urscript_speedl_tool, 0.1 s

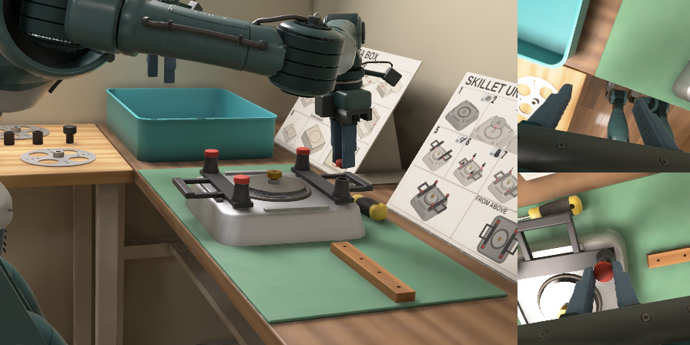R 160 305 1293, 9 99 4, 38 0 -93, 24. L -190 229 1635, 1 100 0, 48 0 -87, 80. Base. Camera 1241, 1 25 97, 100 -6 0

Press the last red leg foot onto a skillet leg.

speedl(in_tool([-0.012, 0.002, 0.070, 0.00, 0.00, 0.00]), a=5) # right
rq_move(253) # right
speedl(in_tool([0.000, 0.000, 0.000, 0.00, 0.00, 0.00]), a=5) # left
rq_move(69) # left
set_base([0.000, 0.000, 0.00])
